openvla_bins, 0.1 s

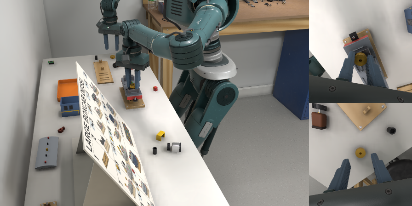R -209 -274 1648, 0 87 49, -97 -13 22, 42. L -78 -69 1235, 0 87 49, -91 -20 35, 23. Base. Camera 1485, 0 -87 -49

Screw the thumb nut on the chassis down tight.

128 128 128 128 128 128 96 128 128 128 128 166 149 0 128 128 128
